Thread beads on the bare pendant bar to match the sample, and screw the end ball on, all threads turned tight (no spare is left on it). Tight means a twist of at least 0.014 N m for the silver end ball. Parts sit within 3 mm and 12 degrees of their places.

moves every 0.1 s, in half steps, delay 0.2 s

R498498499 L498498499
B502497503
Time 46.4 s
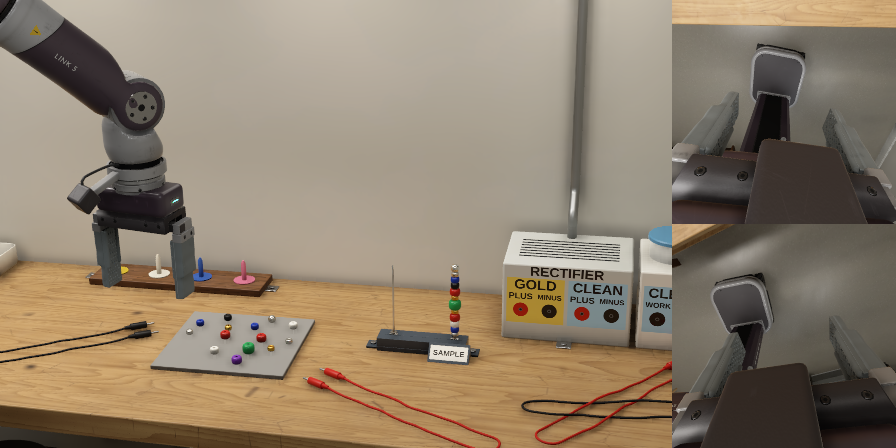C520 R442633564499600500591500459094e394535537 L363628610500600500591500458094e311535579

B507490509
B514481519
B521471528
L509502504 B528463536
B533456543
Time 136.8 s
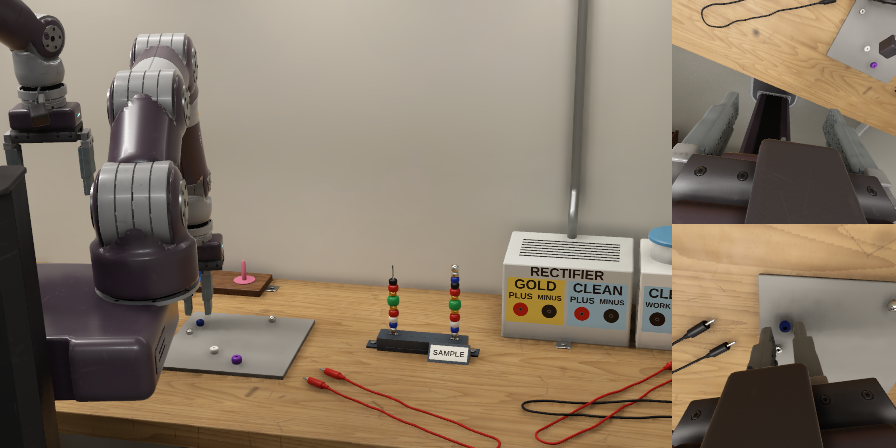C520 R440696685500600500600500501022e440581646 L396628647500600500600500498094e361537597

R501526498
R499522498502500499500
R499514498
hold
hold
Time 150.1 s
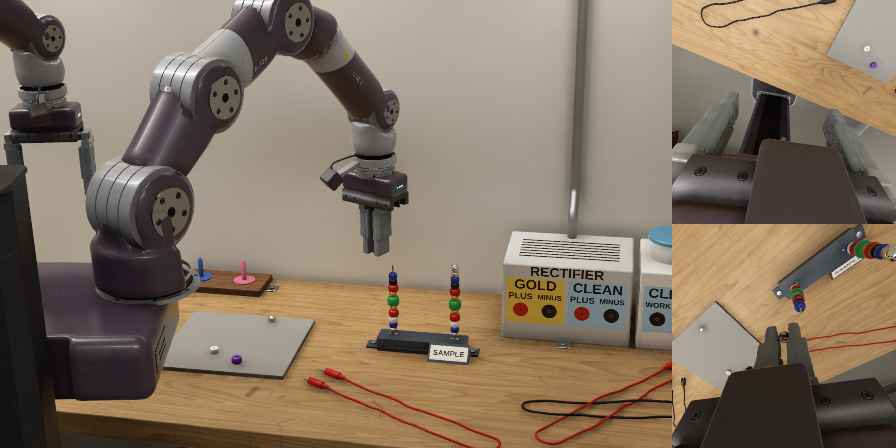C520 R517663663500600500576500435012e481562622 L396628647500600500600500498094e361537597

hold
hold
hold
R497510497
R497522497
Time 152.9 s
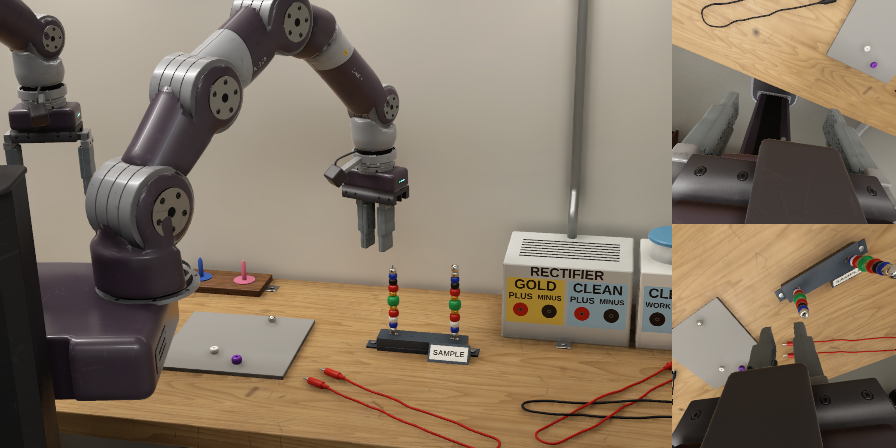C520 R513661666500600500584500446023e480561623 L396628646500600500600500498094e361537597

R462516514500464500500
R466522511500464500500
R460528515500464500500
R455532518500464500500
R454532521500464500500
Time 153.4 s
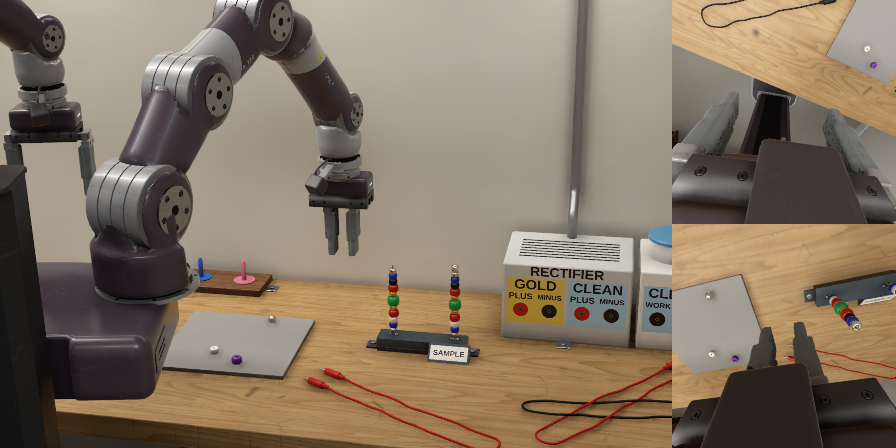C520 R501666672500600500597500477023e474563628 L396628647500600500600500498094e361537597

R451534519500464500500
R451534517501464502500
R451534519502464501500
R453534519502464499500
R453532519502464499500
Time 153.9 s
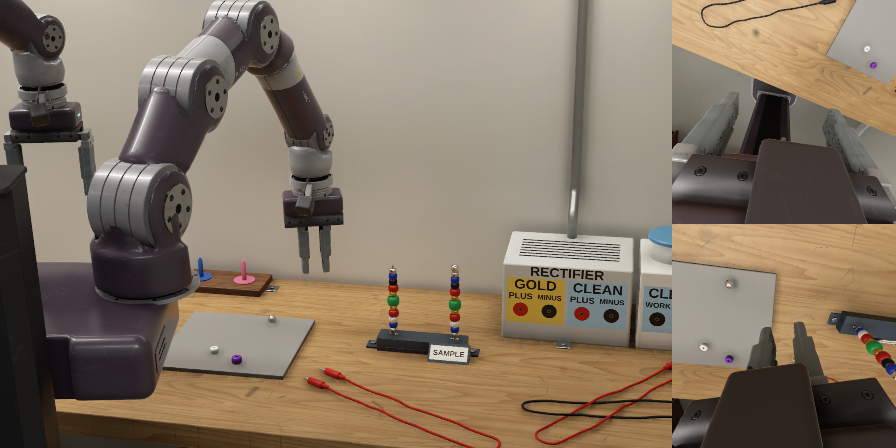C520 R489676677500600499599500511023e469568634 L396628647500600500600500498094e361537597

R451534519500464500500
R455532518500464500500
R460530515500466500500
R466530511502472499500
R470534510502478499500
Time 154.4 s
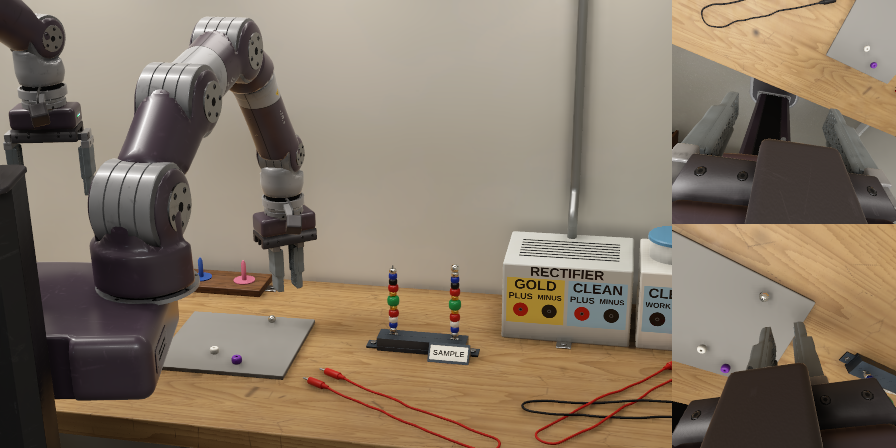C520 R477686683500600499590500543023e463575640 L396628647500600500600500498094e361537597

R479536508
R488534503501496502500
R496520499
hold
hold
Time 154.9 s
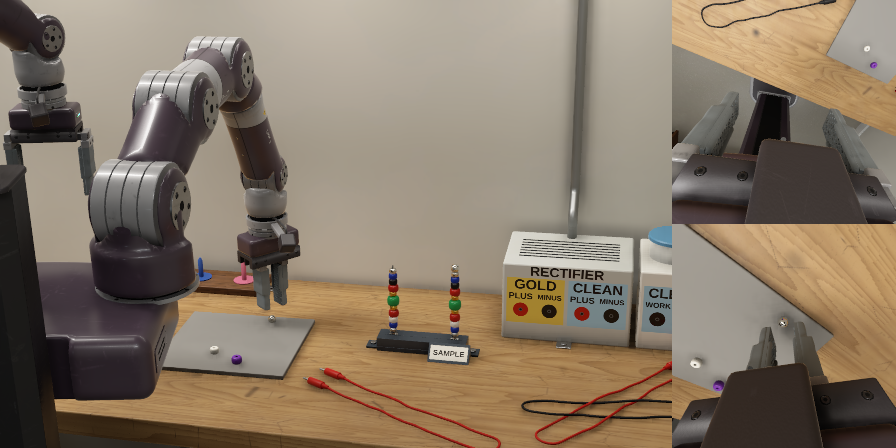C520 R471695686500600500582500557023e460583644 L396628647500600500600500498094e361537597

hold
R496510501
R496522501
R496526501
R498522499
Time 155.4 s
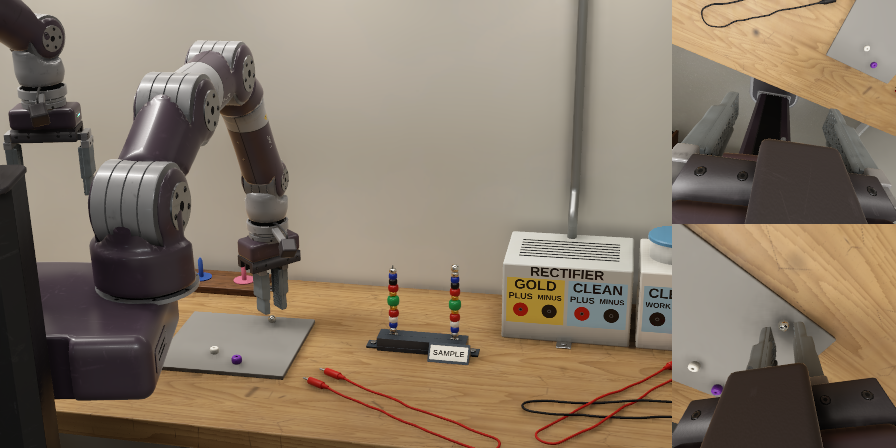C520 R470697686500600500582500557023e460585645 L396628646500600500600500498094e361537597

R499512498
hold
R498498499
R498498499501500498497
R498498499499500498497
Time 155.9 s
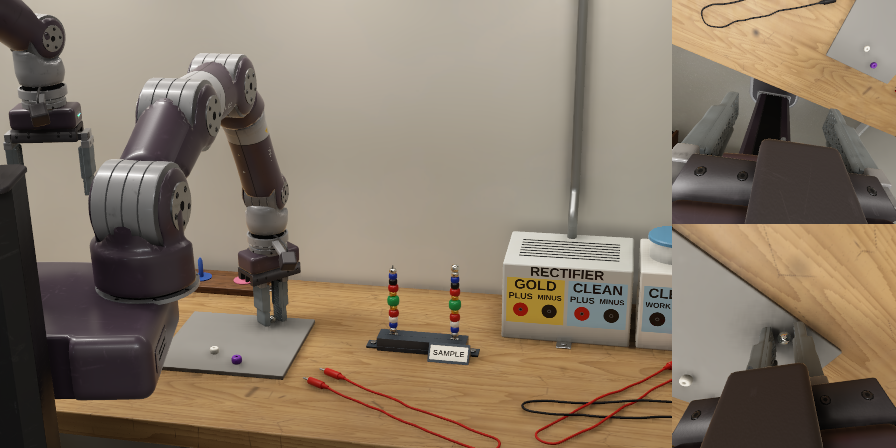C520 R470702686500600500582500557023e460589646 L396628647500600500600500498094e361537597

R499496498500500500497
R499498498500500500497
R499498498500500500497
R498498499500500500497
R498496499500500500497
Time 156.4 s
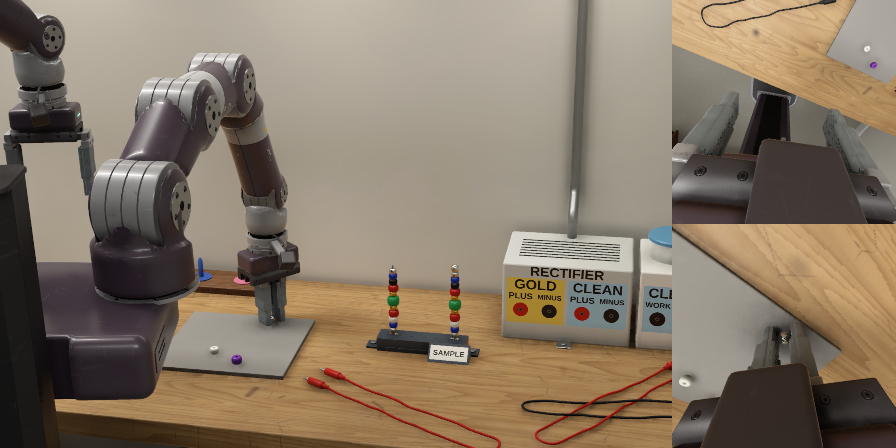C520 R470702686500600500582500557017e460589646 L396628647500600500600500498094e361537597

R498498499500500500497
R499498498
R499498496502500499497
R499498496502500499497
R498498499500500500497
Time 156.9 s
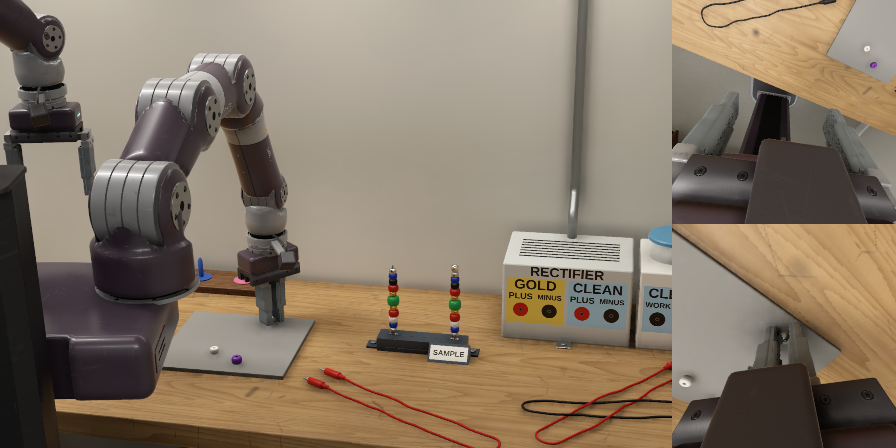C520 R470702686500600500582500557013e460589646 L396628647500600500600500498094e361537597

R498498499500500500497
R498498499500500500497
R499498498500500500497
R499494498500500500497
R499482498500500500497
R501464498500500500497
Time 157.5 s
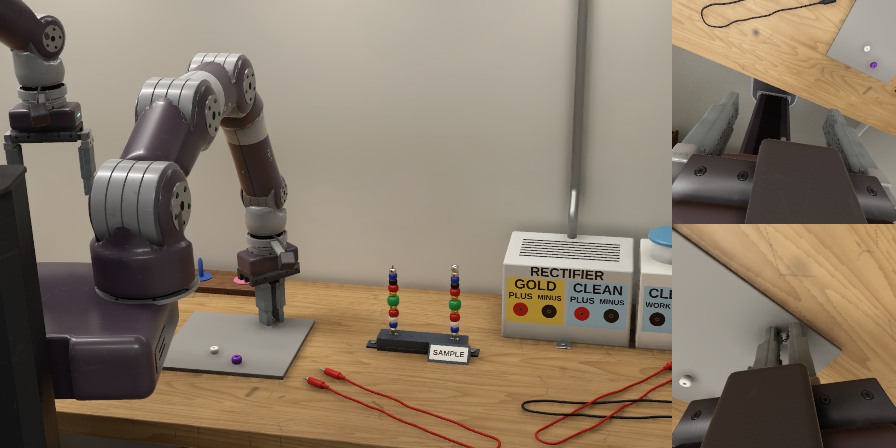C520 R470702686500600500582500557013e460589646 L396628647500600500600500498094e361537597

R514438492500500500497
R525422485500498500497
R527436485500486500497
R524462487500474500497
R526474487499466498497
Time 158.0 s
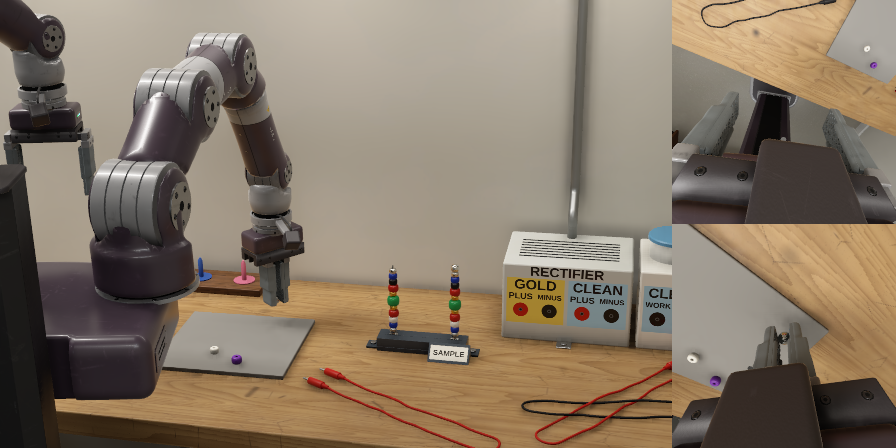C520 R473691685500600500582500558013e461579642 L396628647500600500600500498094e361537597

R529474484499464498500
R536470480500464500500
R542464478500464500500
R544462478499464498500
R543464476499464498500
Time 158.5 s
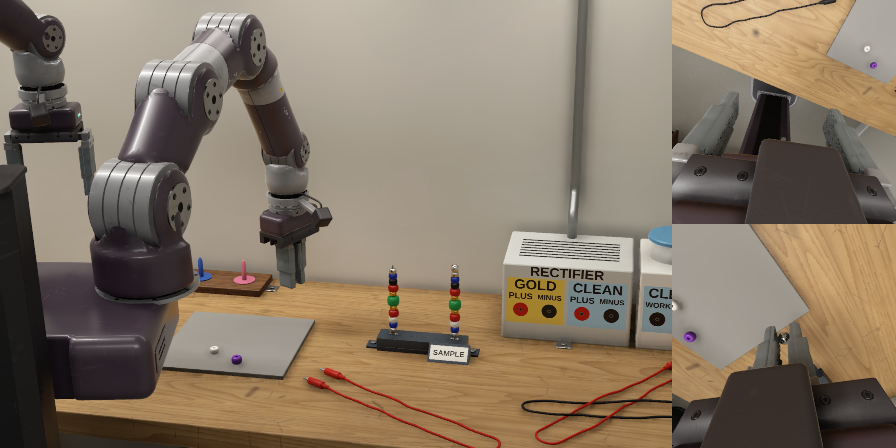C520 R481682681500600501561500579013e465573638 L396628647500600500600500498094e361537597

R544464478498464501500
R544464478498464501500
R540466479499464498500
R534470481499464498500
R527476485499464498497
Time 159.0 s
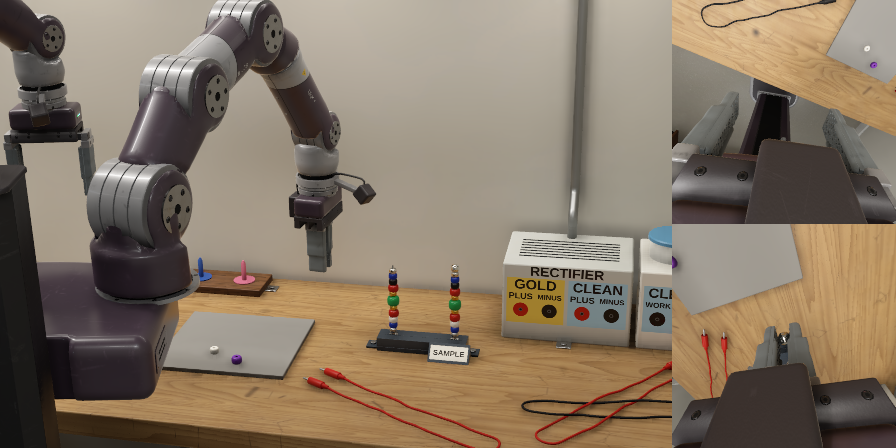C520 R493673676499600500532500595013e471567632 L396628647500600500600500498094e361537597

R524480487500466500497
R525482485500464500497
R532480481500464500497
R545478476499464498497
R560476469499466498497
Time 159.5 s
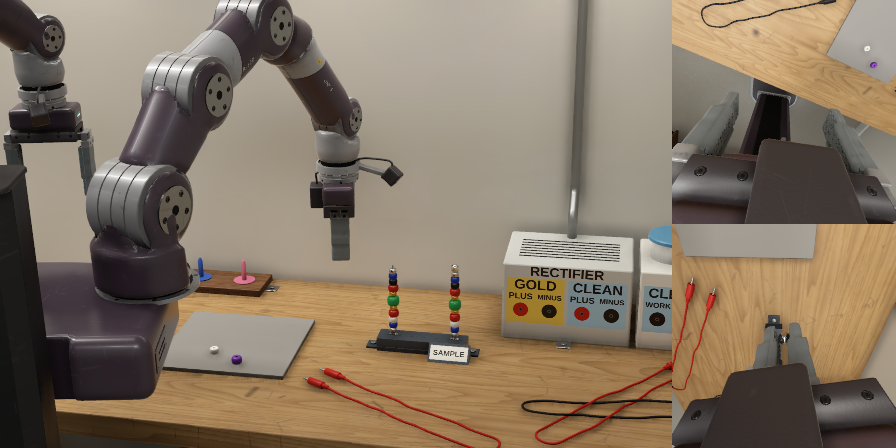C520 R501667672499600500499500600013e475564628 L396628647500600500600500498094e361537597

R565482466500466500497
R564488468500468500497
R549494474499474498497
R529498484499484498497
R511498493499492498497
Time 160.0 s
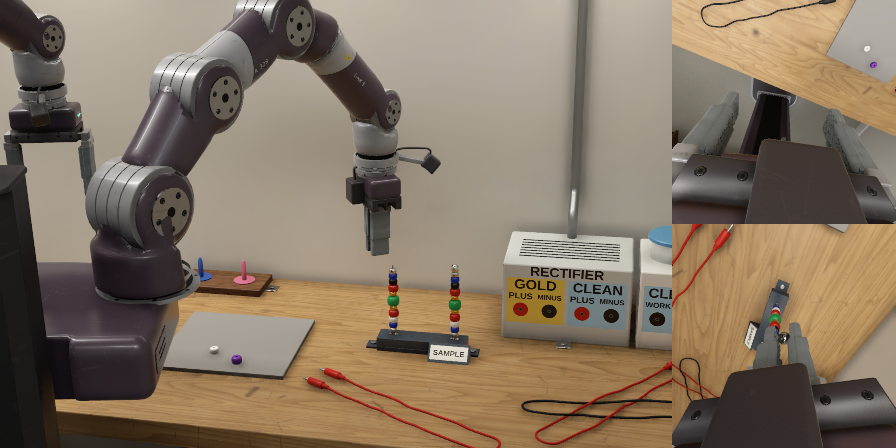C520 R517663665499600500468500595013e482563623 L396628646500600500600500498094e361537597

R501498496500498500497
R499498496500500500497
R499498496500500500497
R498500499500500500497
R498508499502500499497
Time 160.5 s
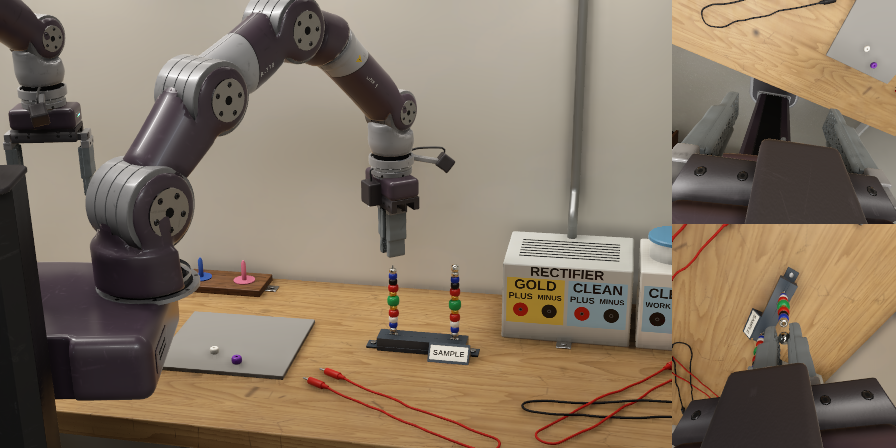C520 R521663663500600500460500592013e484564621 L396628647500600500600500498094e361537597

R497518497501500498497
R497520497499500498497
R498516499500500500497
R498510499500500500497
R497508497500500500497
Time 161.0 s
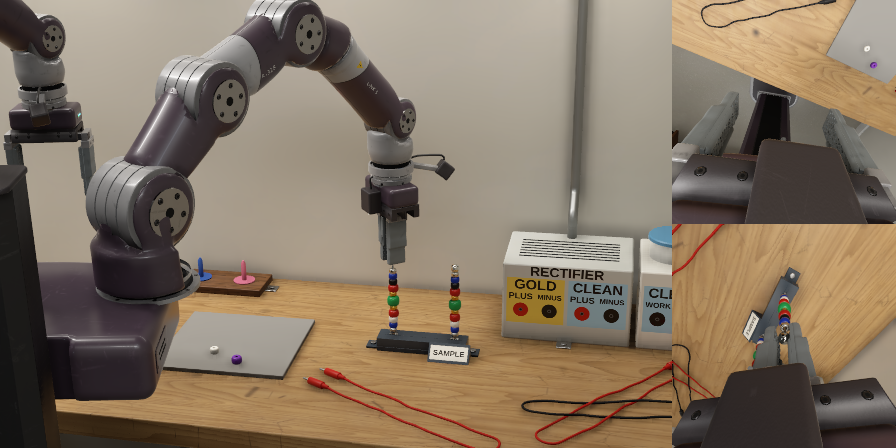C520 R521667663500600500460500592013e485566622 L396628647500600500600500498094e361537597

hold
hold
R498502499500546500500
R498502499500592500497
R498502499500614500500
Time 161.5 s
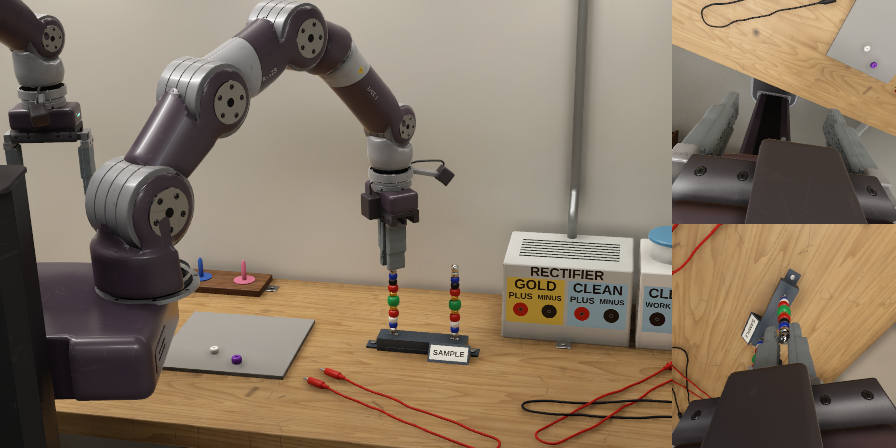C520 R521668663500600500460500592013e485567623 L396628646500600500600500498094e361537597

R498500499500616500500
R498500499502614499500
R498500499502614499497
R499500498501614502497
R499500498501616502497
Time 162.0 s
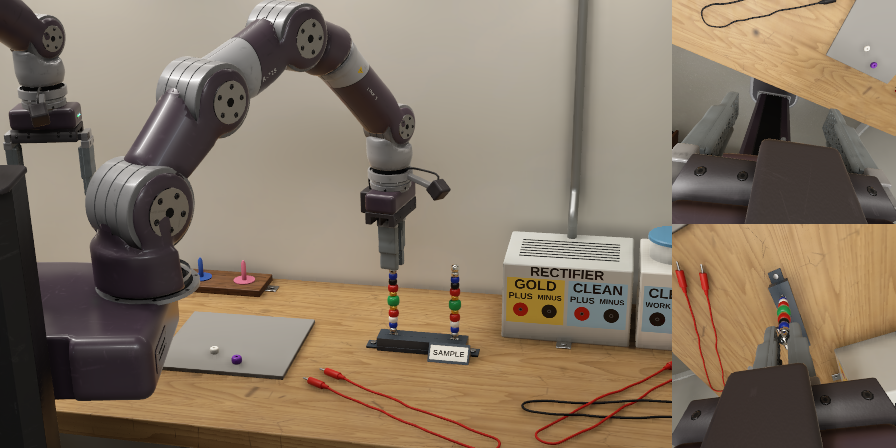C520 R521668663501600500551500586013e485567623 L396628647500600500600500498094e361537597

R498500499500616500497
R497500497500616500497
R497500497501614502497
R499500498501614502497
R499500498500614500500
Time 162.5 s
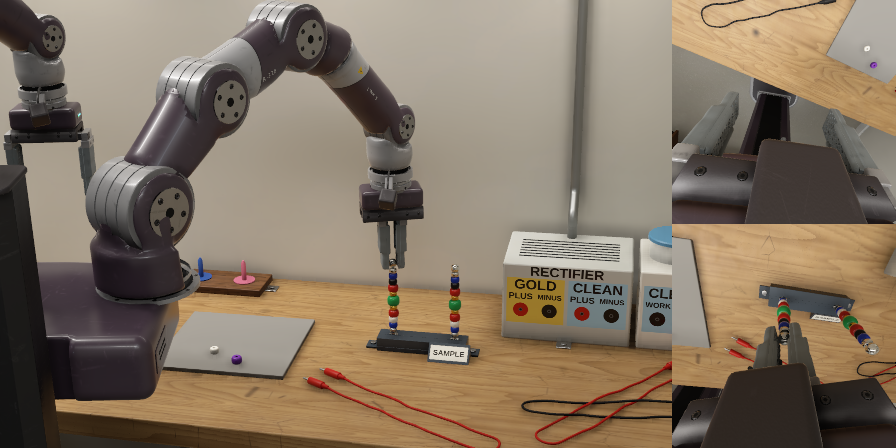C520 R521669663501600500600499498013e485567623 L396628647500600500600500498094e361537597

R497500497500616500497
R497500497502616499497
R497500497502614499497
R497500497501614502500
R499500498501614502497
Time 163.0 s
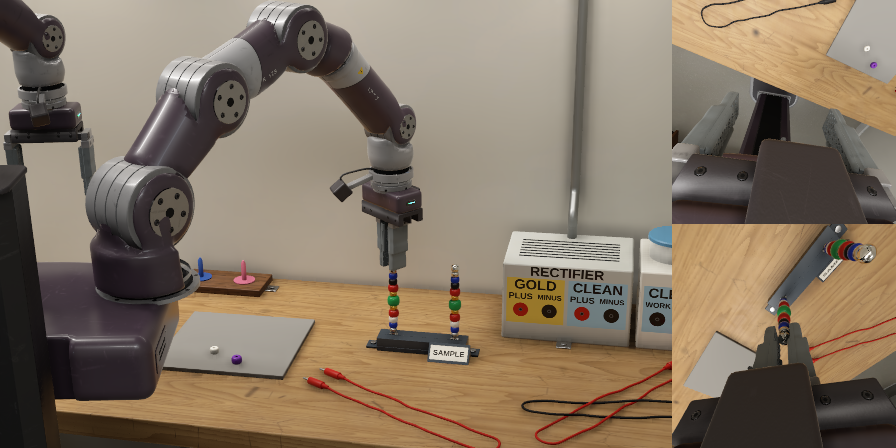C520 R521669663500600500548500413013e485568623 L396628647500600500600500498094e361537597

R499500498500614500500
R498498499500614500497
R497498497502614499500
R497498497502614499497
R497498497500614500497
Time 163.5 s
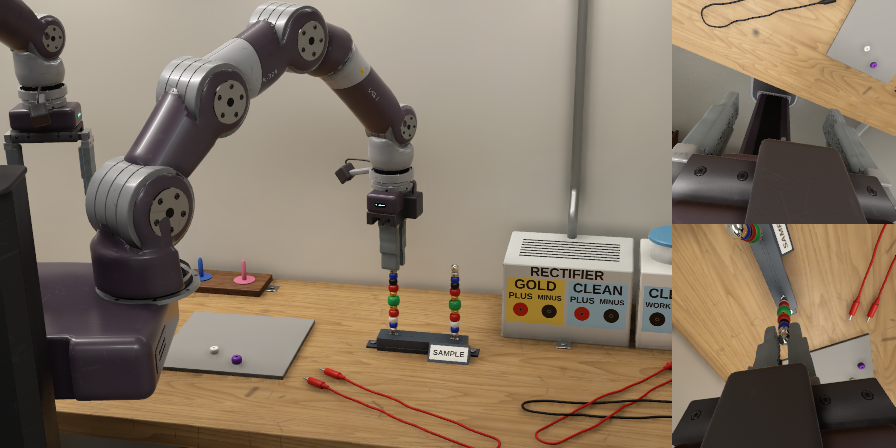C520 R521669663500600499449499414013e485568623 L396628647500600500600500498094e361537597

R498498499500614500497
R498498499500614500500
R498498499502606499497
R499498498502568499497
hold
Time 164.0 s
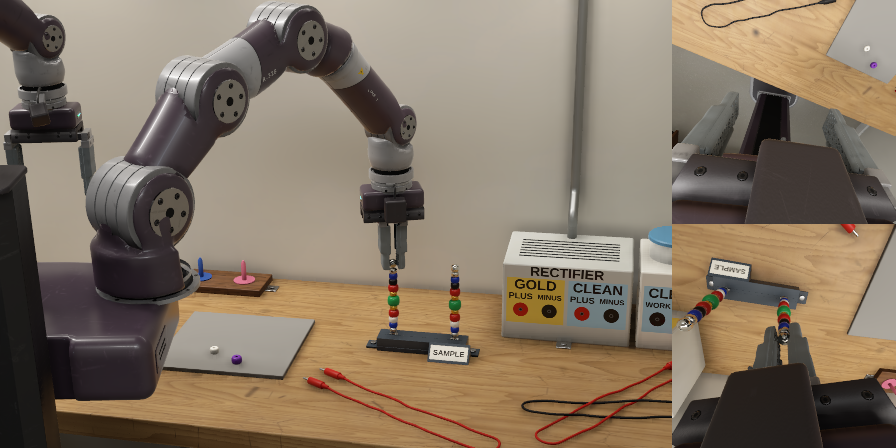C520 R521669663500600500400500501013e485568623 L396628647500600500600500498094e361537597

R498498499500504500497
R498498499500500500497
R498498499500500500507
hold
R497498497500492500500
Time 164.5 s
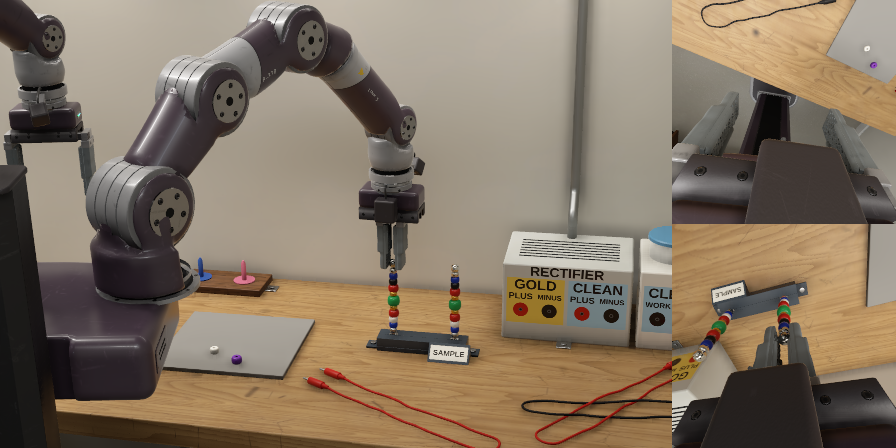C520 R521669663500600500405500531013e485568623 L396628647500600500600500498094e361537597

R497498497500454500500
R499498498500414500500
R499496498500392500500
R498496499500388500500
R498498499499388498500
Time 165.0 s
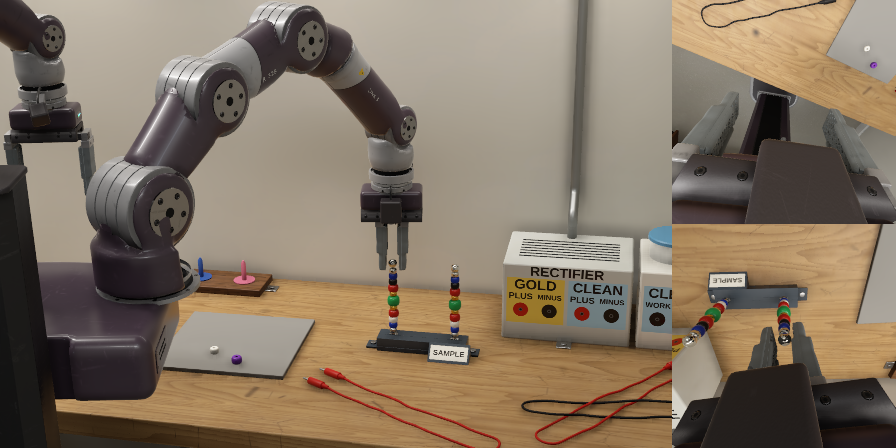C520 R521669663500600500400500500020e485568623 L396628647500600500600500498094e361537597

R498498499499390498500
R498498499500390500500
R499496498500390500500
R499498498500390500500
R498498499500390500500
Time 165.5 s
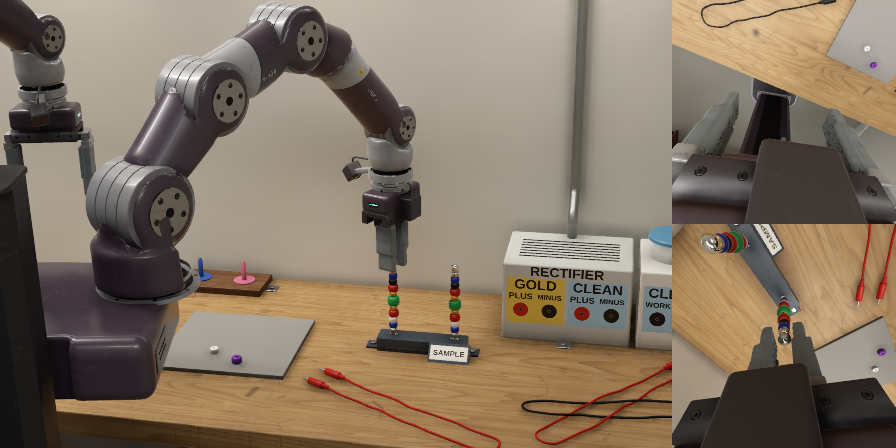C520 R521669663500600500448500414020e485568623 L396628647500600500600500498094e361537597

R498498499500390500500
R498496499500388500500
R497496497499390498500
R497498497499390498500
R498498499500388500500
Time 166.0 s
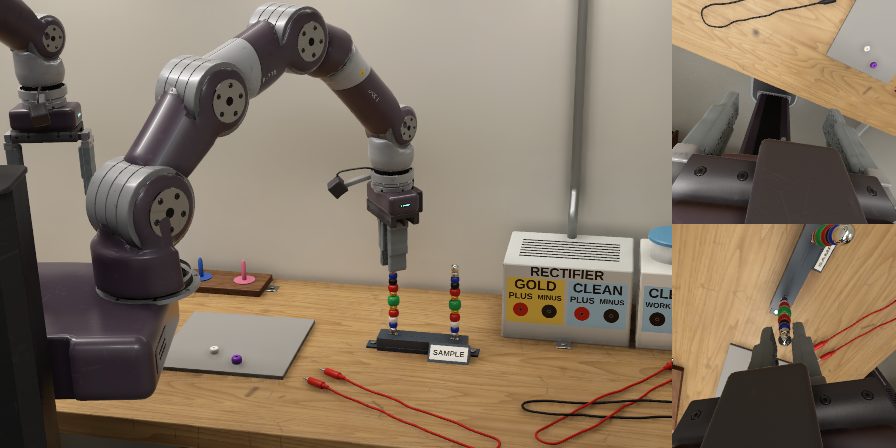C520 R521669663500600500545500411020e485568623 L396628647500600500600500498094e361537597

R498498499500388500500
R498498499499390498500
R497498497499390498500
R497498497500390500500
R497496497500388500500
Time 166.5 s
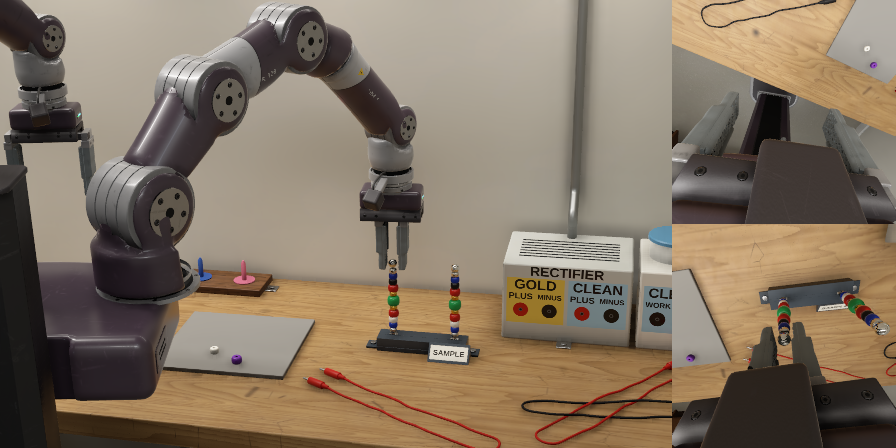C520 R521669663500600500600500492020e485568623 L396628647500600500600500498094e361537597

R498498499499388498500
R498498499499390498500
R498498499499390498500
R499496496500390500500
R499496496500388500500
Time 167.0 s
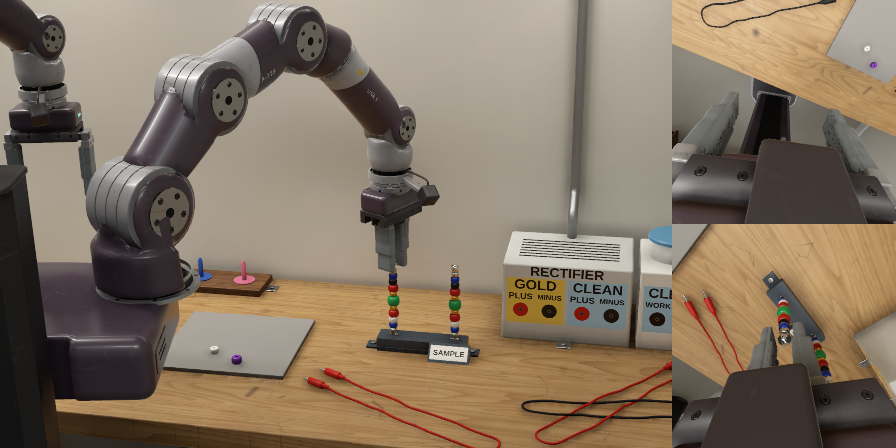C520 R521669663500600500559500581020e485568623 L396628647500600500600500498094e361537597

R499498496500392500500
R498498499499418498500
R498498499499450498500
R498496499500476500500
hold
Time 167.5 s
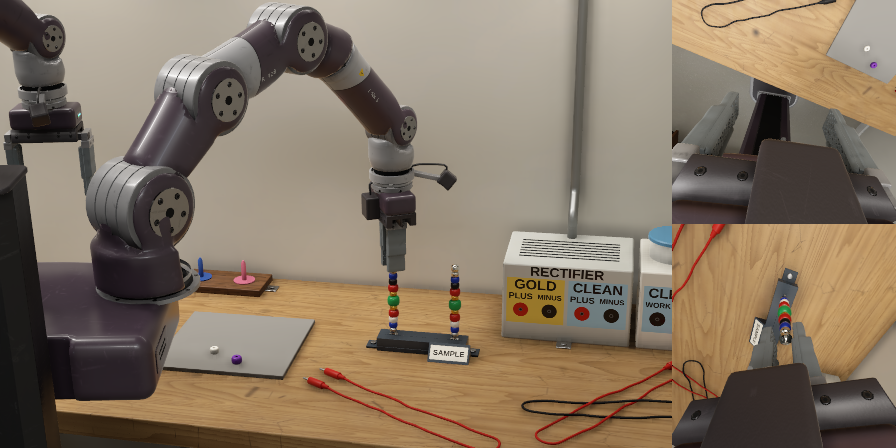C520 R521669663500600500470500596020e485568622 L396628647500600500600500498094e361537597

hold
R498498499500500500480
hold
hold
hold
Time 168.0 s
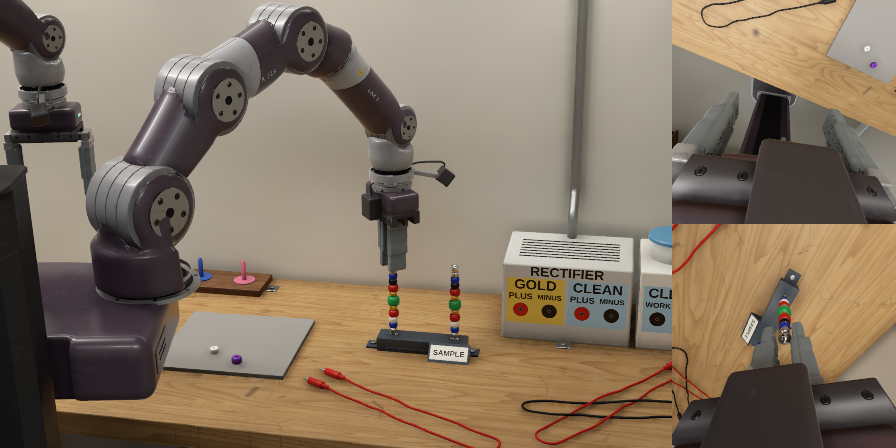C520 R521669663500600500460500592013e485568622 L396628647500600500600500498094e361537597

R497498497502508499500
R497498497502546499500
R498498499500588500500
R498498499500610500500
R498498499500614500500
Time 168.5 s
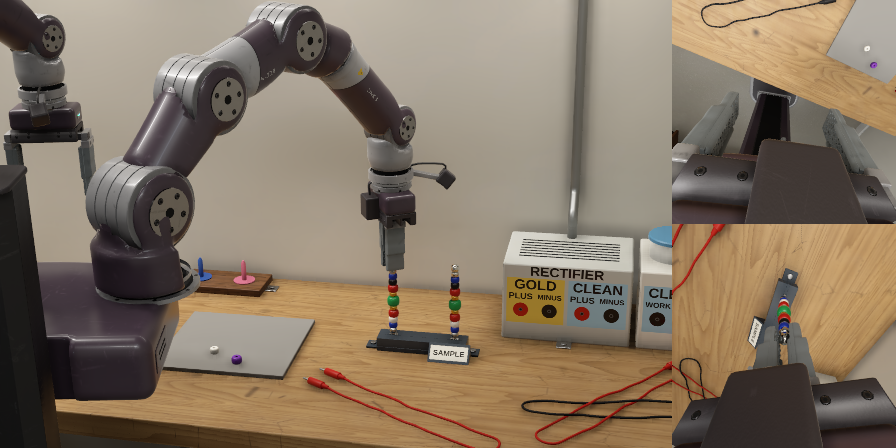C520 R521669662500600500482500598013e485568622 L396628647500600500600500498094e361537597

R499498498500614500500
R499498498502614499500
R498498499502614499500
R498498499500614500500
R500498500501614502500
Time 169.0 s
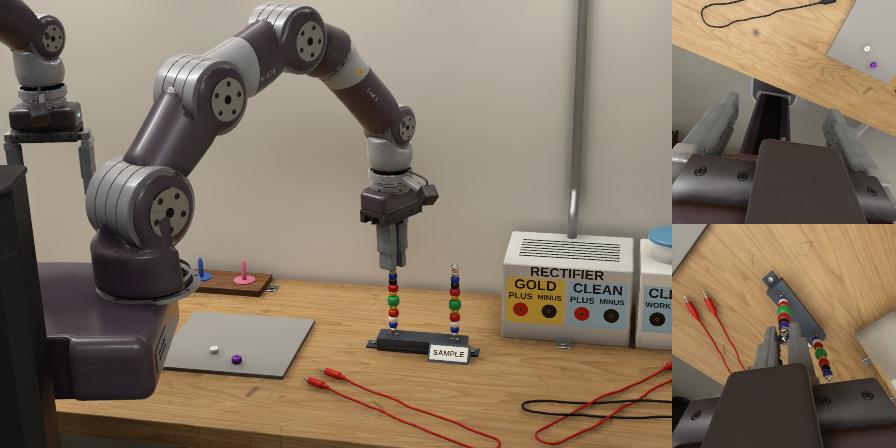C520 R521669663500600500576500565013e485568622 L396628647500600500600500498094e361537597

R500498500502614501500
R498498499502614499500
R497498497500612500500
R498498499500612500500
R499498498500614500500
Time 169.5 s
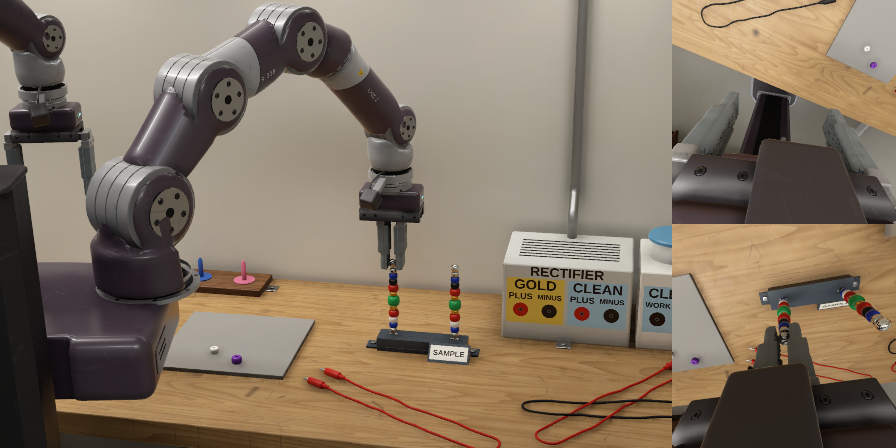C520 R521669663500600500594500467013e485568622 L396628647500600500600500498094e361537597

R499498498500614500500
R499498498502614499500
R498498499502614499500
R497498497502614501500
R497498497502614501500
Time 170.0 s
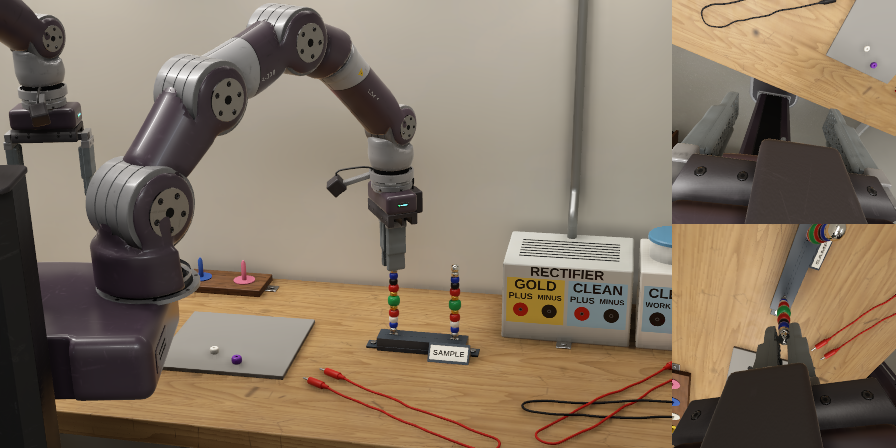C520 R521669663500600499519499402013e485568623 L396628647500600500600500498094e361537597

R498498499500614500500
R498498499500614500500
R498498499500614500500
R499498498502614499500
R499498498502614499500
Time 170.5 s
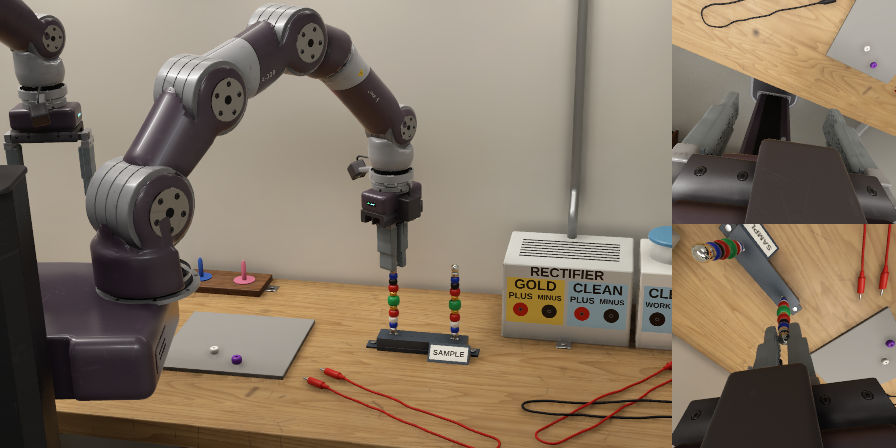C520 R521669663500600499425499434013e485568623 L396628647500600500600500498094e361537597

R497498497502614499500
R498498499500604500500
R498498499500566500500
R498498499500526500500
hold
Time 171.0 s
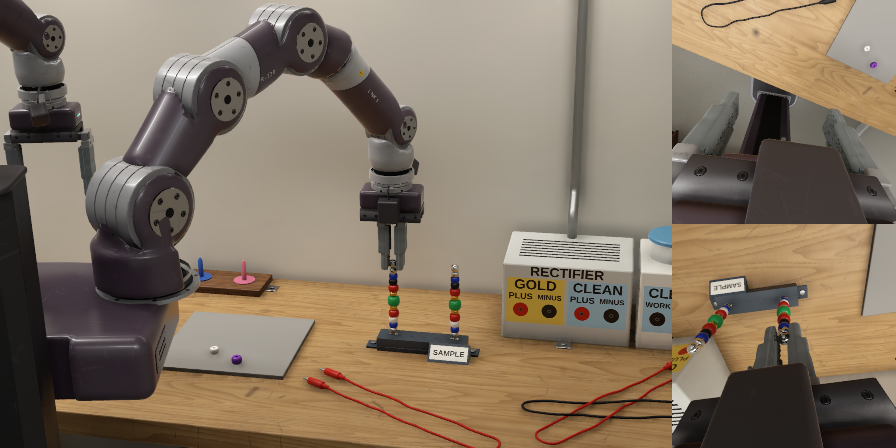C520 R521669663500600500403500526013e485568622 L396628647500600500600500498094e361537597

hold
R499498498500498500510
R499498498500500500507
R498496499500492500500
R497496497500454500500
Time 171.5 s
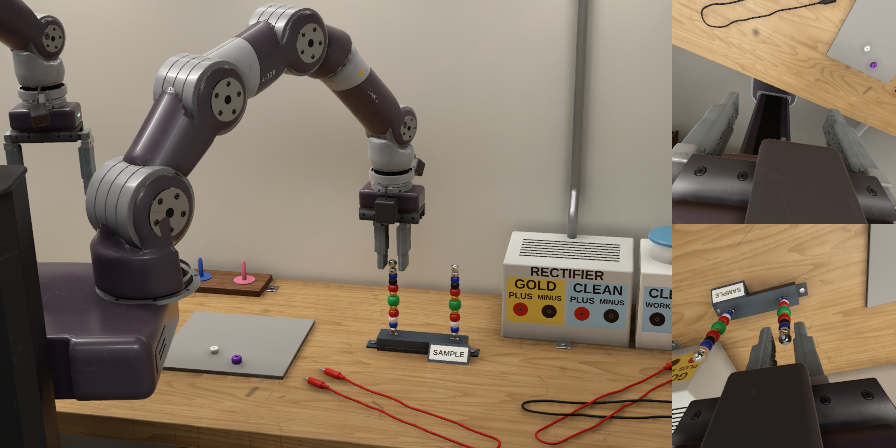C520 R521669663500600500405500531023e485568622 L396628647500600500600500498094e361537597

R497496497500414500500
R498498499502394499500
R498498499502390499500
R499498498499390498500
R499496498499388498500
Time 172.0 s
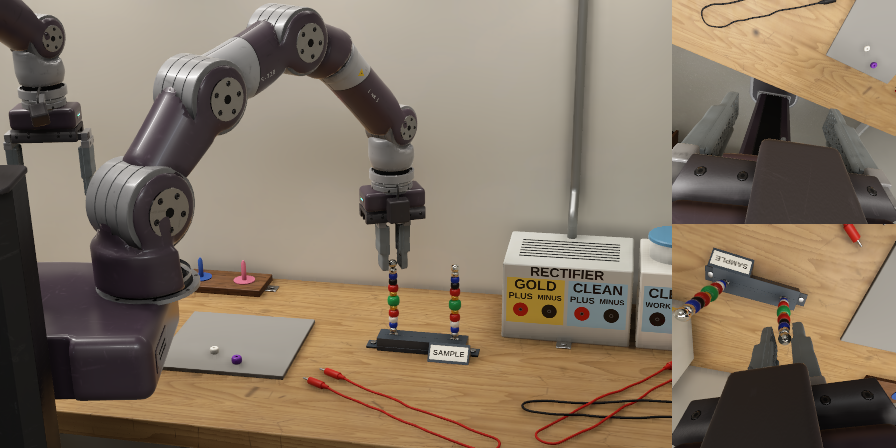C520 R521669663499600500405499470020e485568622 L396628647500600500600500498094e361537597

R498498499500388500500
R498498499500390500500
R498498499500390500500
R498496499500390500500
R498496499499388498500
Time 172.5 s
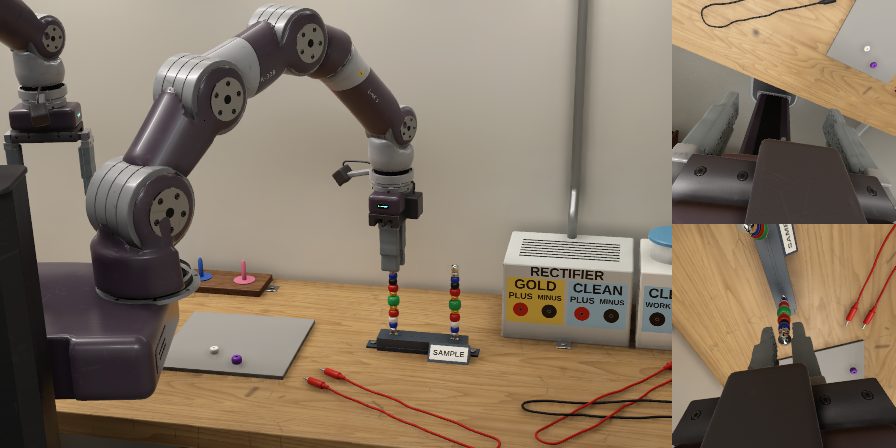C520 R521669663500600500476500403020e485568622 L396628647500600500600500498094e361537597

R498498499499388498500
R498498499500388500500
R497498497500390500500
R499496496499390498500
R498496499499390498500
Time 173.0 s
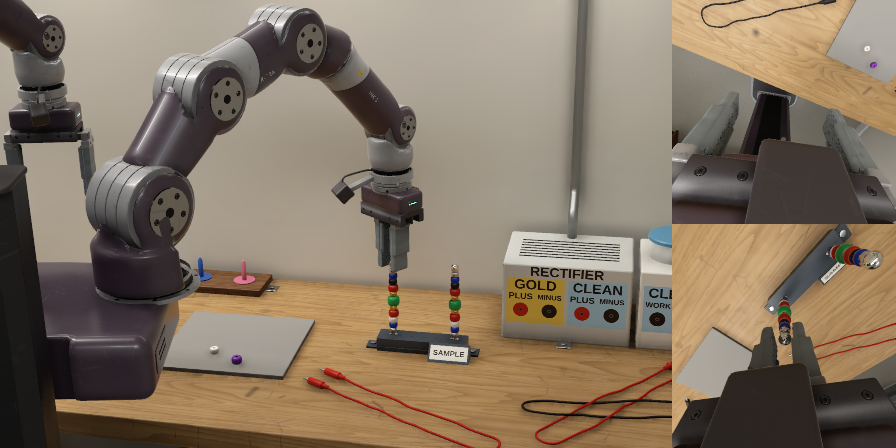C520 R521669663500600500570500429020e485568622 L396628647500600500600500498094e361537597

R498498499500390500500
R498498499500390500500
R497498497499388498500
R497498497499388498500
R497498497500390500500
